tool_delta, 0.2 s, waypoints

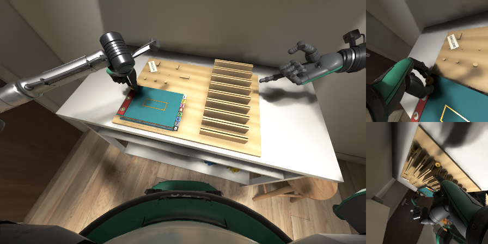R 289 248 360, -94 -26 21, -26 97 4, 56, tips 17 21 106, 27 143 97, 6 40 64, -10 38 59, -21 38 54. L -196 376 379, 1 100 1, 60 0 -80, 28, tips 15 -25 124, 24 -68 125, 6 -68 126, -10 -40 66, -22 -39 59. Base. Head 1 52. Camera 446, 0 87 49, 100 0 0

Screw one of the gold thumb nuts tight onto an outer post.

R500500500i500500500m500500501r500500500l501500500 L500500500501499500494t500497501i500504500m500504500r500500500l500500500 B500500500 E500500
